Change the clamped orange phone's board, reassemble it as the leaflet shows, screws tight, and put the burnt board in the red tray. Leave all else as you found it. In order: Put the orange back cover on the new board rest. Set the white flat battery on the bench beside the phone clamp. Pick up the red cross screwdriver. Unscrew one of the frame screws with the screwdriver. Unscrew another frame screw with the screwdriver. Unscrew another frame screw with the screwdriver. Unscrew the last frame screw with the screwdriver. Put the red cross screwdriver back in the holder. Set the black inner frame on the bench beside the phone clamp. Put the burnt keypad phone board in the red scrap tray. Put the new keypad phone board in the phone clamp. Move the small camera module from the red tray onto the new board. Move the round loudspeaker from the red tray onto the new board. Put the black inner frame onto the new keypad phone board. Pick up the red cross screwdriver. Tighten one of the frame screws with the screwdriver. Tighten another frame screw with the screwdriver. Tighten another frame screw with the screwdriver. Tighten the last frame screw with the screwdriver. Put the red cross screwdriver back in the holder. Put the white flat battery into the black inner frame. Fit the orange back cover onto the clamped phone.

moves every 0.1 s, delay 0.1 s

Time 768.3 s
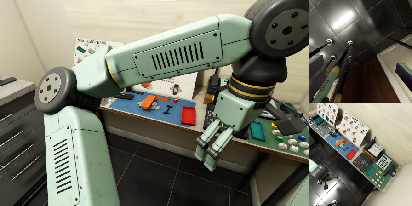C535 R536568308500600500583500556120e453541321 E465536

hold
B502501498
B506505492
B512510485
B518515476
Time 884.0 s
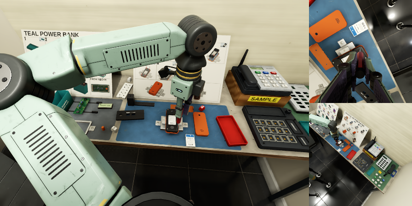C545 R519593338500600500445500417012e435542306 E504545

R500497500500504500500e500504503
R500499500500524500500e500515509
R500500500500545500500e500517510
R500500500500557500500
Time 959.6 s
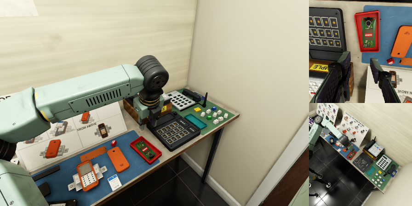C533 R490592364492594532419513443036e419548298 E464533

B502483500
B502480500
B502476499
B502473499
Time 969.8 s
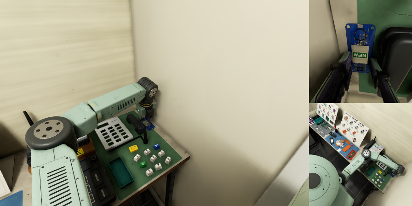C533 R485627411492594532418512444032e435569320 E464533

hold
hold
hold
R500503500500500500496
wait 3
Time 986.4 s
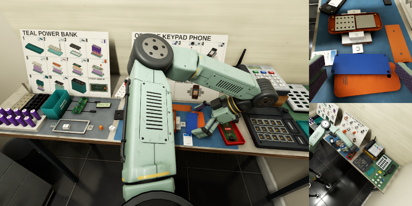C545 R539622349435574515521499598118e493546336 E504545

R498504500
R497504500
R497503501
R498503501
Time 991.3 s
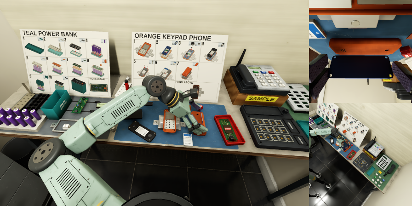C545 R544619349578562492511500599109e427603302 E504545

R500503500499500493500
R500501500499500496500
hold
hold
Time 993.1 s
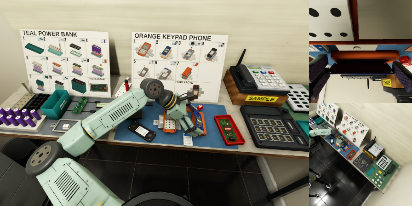C545 R541623350573567492511500599110e426604300 E504545

R498502500500500505500
hold
R500501500500500501500
hold
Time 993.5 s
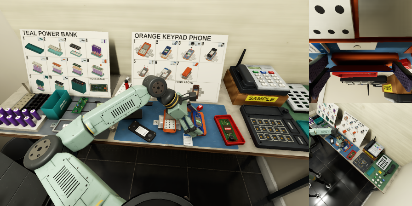C545 R540623350570572493511500599109e426600302 E504545

hold
hold
R500500500
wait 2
R500500500500500502500
R500501500500500506500
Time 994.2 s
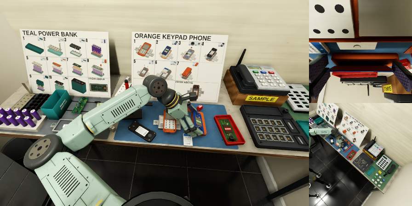C545 R540623350569572493511500599109e426599303 E504545

R500501500501500510500
R501501500501500513500
R501501500501500514500
R500502500501500515500
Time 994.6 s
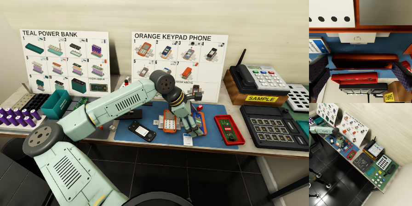C545 R540624350558582494510500599110e428592307 E504545

R500502500501500514500
R500501500501501512500
R500501500500501508500
hold
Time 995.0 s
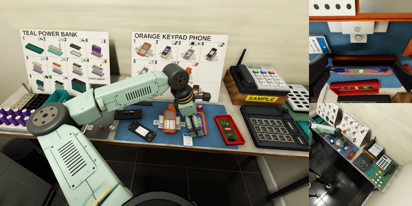C545 R540624350542591495511500599110e432580314 E504545

hold
R500501500500500500508
hold
hold
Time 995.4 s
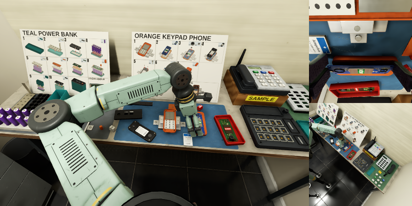C545 R540624350540591495511500599111e433578316 E504545

hold
hold
hold
R500495500
R500489500500500500460
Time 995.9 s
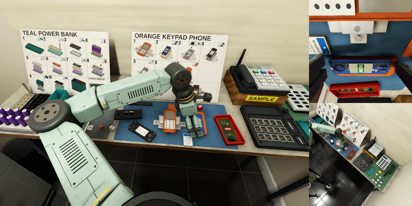C545 R540624350540591495511501599118e434578316 E504545

R500482499500504500460
R501478499500509500460
R502481499499520502460
R503487498498530503460
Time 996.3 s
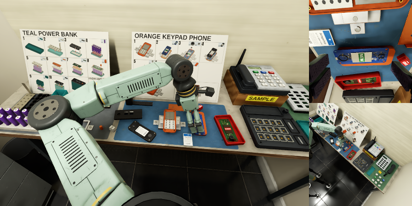C545 R540617349539592491520501598104e435576317 E504545

R504493497498538504460
R504497497499543504460
R503500497500544504460
R503501497500544505464
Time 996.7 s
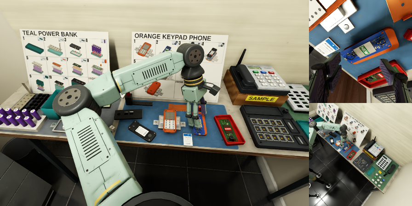C545 R541614348524593471569505572067e446574326 E504545

R503501498501543505500e535475518
R503501498502542504500e531461512
R502502498502539504500e527460507
R502504499502533503500e525469505
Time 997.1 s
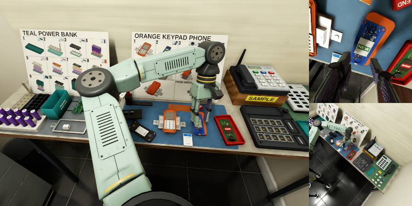C545 R543615347495594467599510512036e462562334 E504545

R501505500501523502500e517477502
R500504500501512501500e508486500
Re502494499
hold
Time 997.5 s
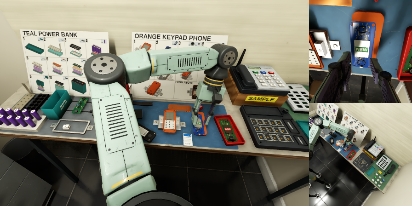C545 R543616347486594470599512490036e467556334 E504545

hold
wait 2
R500501500
R500502500
R500503500
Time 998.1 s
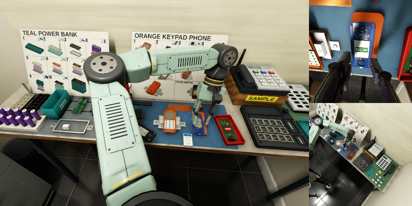C545 R543616347486594470599512491036e467555334 E504545

R500504500
R500505500
R500506500
R500505500
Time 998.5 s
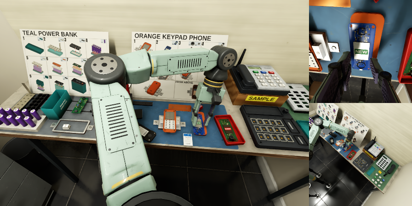C545 R543618347486594470599512491036e467556334 E504545

R500505500
R500504500
R500504500
R500503500
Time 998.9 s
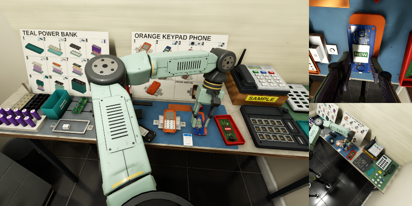C545 R543620347486594470599512491036e467557334 E504545

R500503500
R500500500
hold
hold
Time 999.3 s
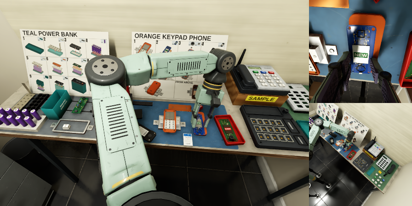C545 R543620347486594470599512491036e467558334 E504545

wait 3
R500501500
R500503500
hold
hold
R500503500500500500490
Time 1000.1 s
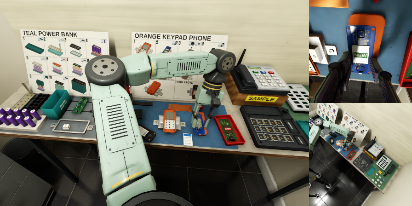C545 R543621347486594470599512491036e467558334 E504545

hold
hold
hold
hold
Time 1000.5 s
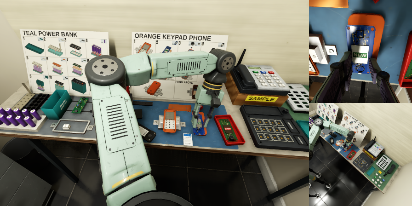C545 R543621347486595470599512491031e467558334 E504545

hold
hold
R500503500500500500496
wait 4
R500501500
R500499500
R500493500
